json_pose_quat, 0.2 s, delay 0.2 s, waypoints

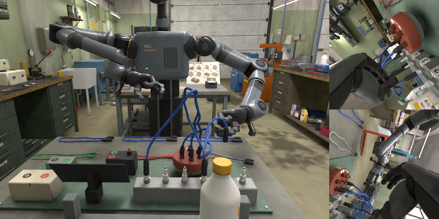R 447 -13 284, 80 43 -41, -44 89 8, 60, tips 17 9 123, 27 85 124, 6 85 124, -13 40 67. L 582 257 189, 97 -21 -11, 21 98 -3, 10, tips 16 -35 123, 25 -62 124, 6 -61 124, -14 -43 56. Base. Camera 1281 107 473, -96 -8 -28, -8 100 -1
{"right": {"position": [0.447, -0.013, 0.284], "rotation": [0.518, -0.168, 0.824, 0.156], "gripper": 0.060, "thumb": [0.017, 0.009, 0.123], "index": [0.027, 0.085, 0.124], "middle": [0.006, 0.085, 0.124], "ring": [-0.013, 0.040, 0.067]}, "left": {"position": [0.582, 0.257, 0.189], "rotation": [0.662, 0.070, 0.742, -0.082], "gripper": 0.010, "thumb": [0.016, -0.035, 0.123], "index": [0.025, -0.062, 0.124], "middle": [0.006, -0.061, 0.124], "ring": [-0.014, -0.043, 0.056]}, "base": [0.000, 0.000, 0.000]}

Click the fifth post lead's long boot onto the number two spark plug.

{"right": {"index": [0.027, 0.086, 0.125], "middle": [0.006, 0.086, 0.124]}, "left": {"position": [0.667, 0.243, 0.178], "rotation": [0.663, 0.103, 0.736, -0.089], "gripper": 0.000, "thumb": [0.022, -0.066, 0.108], "index": [0.024, -0.044, 0.117], "middle": [0.006, -0.046, 0.116], "ring": [-0.013, -0.043, 0.056]}}
